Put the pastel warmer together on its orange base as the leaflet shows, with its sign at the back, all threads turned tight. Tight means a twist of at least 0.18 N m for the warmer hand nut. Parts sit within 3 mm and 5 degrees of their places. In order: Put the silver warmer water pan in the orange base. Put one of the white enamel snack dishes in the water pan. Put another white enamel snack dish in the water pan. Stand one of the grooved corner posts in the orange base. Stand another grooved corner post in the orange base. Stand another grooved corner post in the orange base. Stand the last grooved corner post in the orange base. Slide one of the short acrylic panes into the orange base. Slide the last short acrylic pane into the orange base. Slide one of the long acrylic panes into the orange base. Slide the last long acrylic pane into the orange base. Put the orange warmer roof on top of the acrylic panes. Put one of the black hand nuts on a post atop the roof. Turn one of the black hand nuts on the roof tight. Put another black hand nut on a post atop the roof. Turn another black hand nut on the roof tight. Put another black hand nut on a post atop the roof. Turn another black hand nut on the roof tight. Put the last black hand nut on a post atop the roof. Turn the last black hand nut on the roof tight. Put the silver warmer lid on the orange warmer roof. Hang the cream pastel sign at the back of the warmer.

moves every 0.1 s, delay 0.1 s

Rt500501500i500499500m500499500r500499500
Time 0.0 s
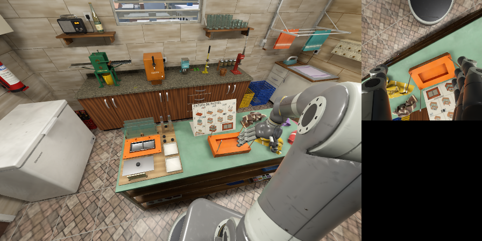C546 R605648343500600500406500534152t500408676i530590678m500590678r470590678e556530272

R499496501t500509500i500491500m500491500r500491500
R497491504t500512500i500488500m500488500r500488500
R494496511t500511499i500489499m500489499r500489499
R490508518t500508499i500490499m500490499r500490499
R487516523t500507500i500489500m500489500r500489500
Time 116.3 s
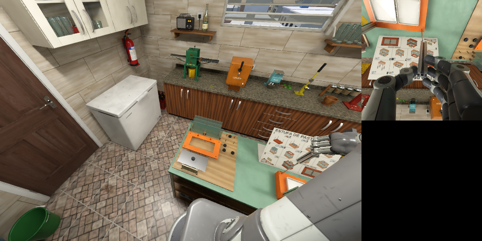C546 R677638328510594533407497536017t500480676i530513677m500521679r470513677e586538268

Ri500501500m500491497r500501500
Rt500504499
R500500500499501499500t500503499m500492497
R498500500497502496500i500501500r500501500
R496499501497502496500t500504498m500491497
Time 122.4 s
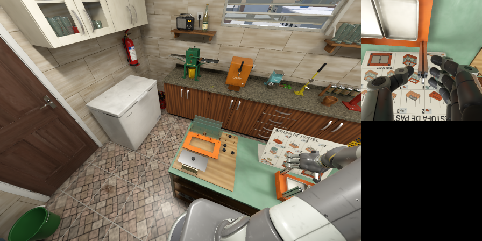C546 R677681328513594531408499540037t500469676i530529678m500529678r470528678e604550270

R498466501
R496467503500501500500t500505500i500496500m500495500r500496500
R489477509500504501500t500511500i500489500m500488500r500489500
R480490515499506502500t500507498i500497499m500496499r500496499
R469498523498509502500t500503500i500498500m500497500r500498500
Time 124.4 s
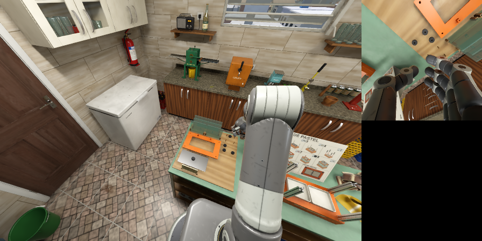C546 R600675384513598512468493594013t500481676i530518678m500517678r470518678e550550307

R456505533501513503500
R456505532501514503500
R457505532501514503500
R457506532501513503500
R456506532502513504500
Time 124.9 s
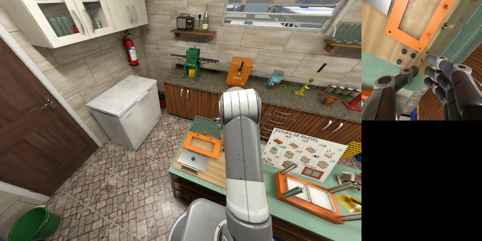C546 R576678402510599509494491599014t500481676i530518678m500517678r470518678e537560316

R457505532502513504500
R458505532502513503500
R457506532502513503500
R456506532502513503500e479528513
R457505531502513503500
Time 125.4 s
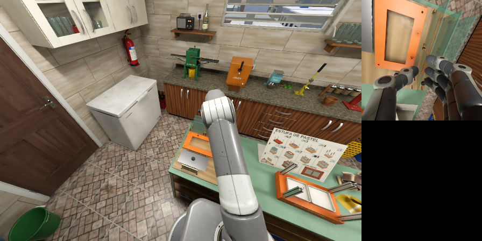C546 R552681419507599510520489597014t500481676i530518678m500517678r470518678e527574324

R461506529503512503500
R467507525503510502500
R478511516502507501500
R488513509501503501500
R496509504501501501500
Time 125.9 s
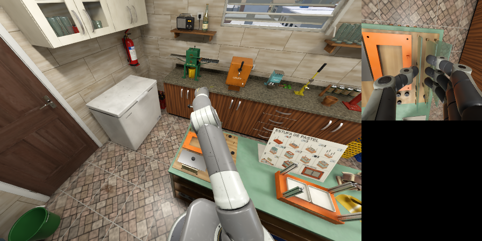C546 R536686430506599511536487592014t500481676i530518678m500517678r470518678e522587329

hold
hold
hold
hold
hold
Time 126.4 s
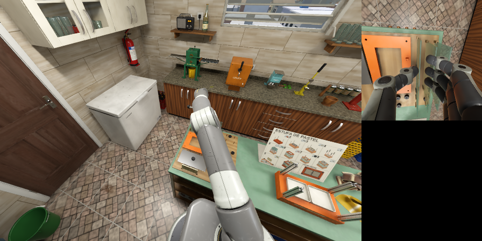C546 R536687431505599512536487592014t500481676i530518678m500517678r470518678e522587329

R501500499
R502500499
hold
hold
hold
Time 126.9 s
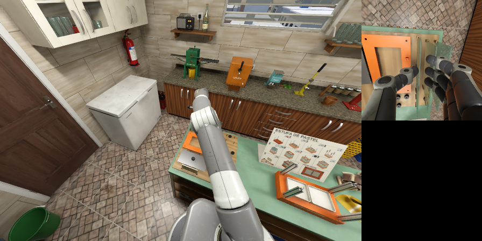C546 R536687431505599512536487592014t500481676i530518678m500517678r470518678e522587329

R499508499501500500500
R498516498502500500500
R499518498
R500514499
R500508500
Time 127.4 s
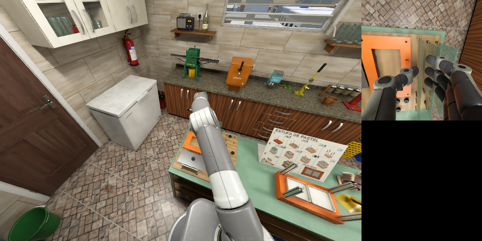C546 R536694430505599514536485592014t500481676i530518678m500517678r470518678e521589330

hold
hold
Rt500505500i500496500m500495500r500496500
Ri500495500r500495500
Rt500505500m500494500r500495500
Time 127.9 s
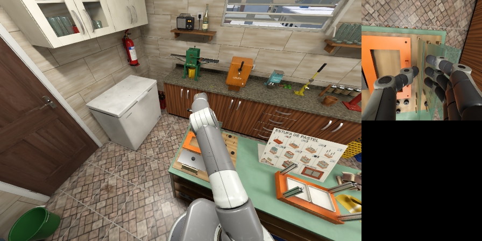C546 R536695430505599514536485592008t500483676i530515678m500515678r470515678e521589330

Rt500505500i500495500m500494500r500495500
Rt500505500i500495500m500494500r500495500
Rt500505500i500495500r500495500
Rt500502499i500499500m500498499r500499500
Rt500511495i500495498m500494497r500495498
Rt500521489i500490495m500488494r500490495
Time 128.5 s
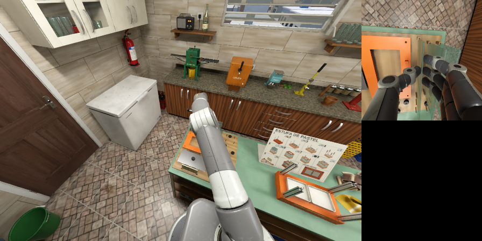C546 R536695430505599514536485592000t500487676i530511678m500510679r470511679e521589330

Rt500527484i500486493m500484492r500486493
Rt500526485m500485493
Rt500526486m500484493r500486494
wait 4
R500499500
hold
hold
R500486500
R500471500
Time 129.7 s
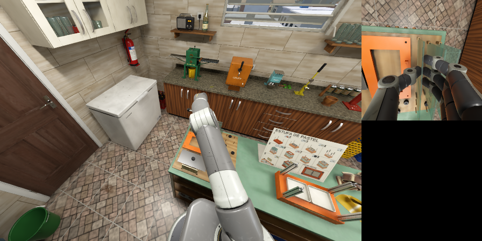C546 R536694430505599514536485592000t500488675i530510678m500509678r470509678e521588329

R500456499
R501449499
R501445500
R501446500e500484491
R503451497500501499500
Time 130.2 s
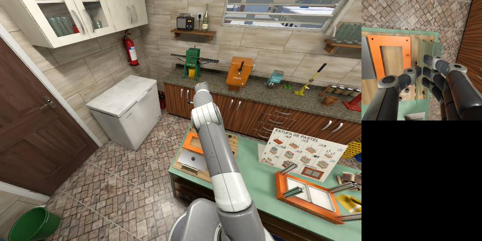C546 R536669430505599514536485592000t500488675i530510678m500509678r470509678e521576324

R508458493499502499500
R519470485499505500500
R531481478499508500500
R539489471500509500500
R542493468500510500500
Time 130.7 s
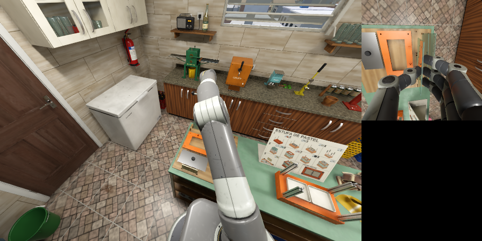C546 R546651423507599514544485588000t500488675i530510678m500509678r470509678e523563316

R544494466499511500500
R544494467499511500500
R544494468499510500500
R544495467499510500500e509485487
R544494467499511500500e508487488
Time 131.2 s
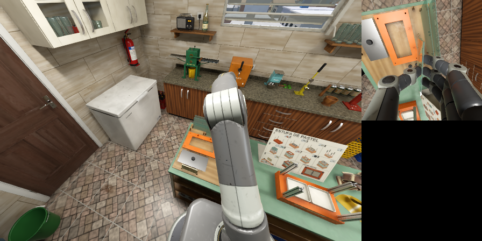C546 R570648405509599512561485578000t500488675i530510678m500509678r470509678e529552307

R543494467499511500500
R544494467499510500500
R544494467499510500500
R543494467500510500500
R543494467500511499500
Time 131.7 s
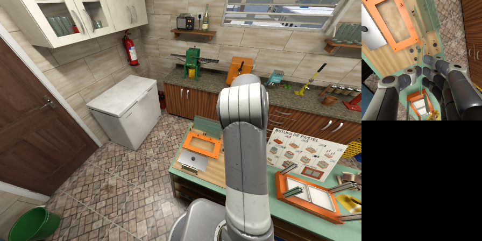C546 R594645387510599510575486564000t500488675i530510678m500509678r470509678e536545301

R543494467499511500500
R543495468499510500500e512497497
R544494468499510500500
R543494467499510500500
R544494467500511500500
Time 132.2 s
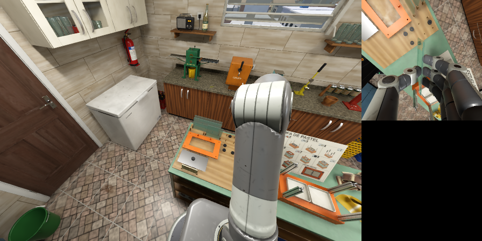C546 R618642368512599507587486548000t500488675i530510678m500509678r470509678e544542298

R544494467500511499500
R543494467500510499500
R542494467500510500500
R543494467499511500500e519505504
R544495468499511500500e519506506
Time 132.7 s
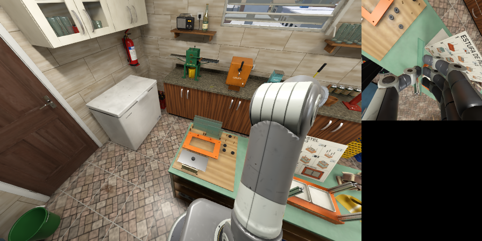C546 R642639350513599505595486530000t500488675i530510678m500509678r470509678e554543297

R543495468500510500500e522506504
R544494467500510499500
R543494466500510499500
R544494467500510500500
R543496468500511500500
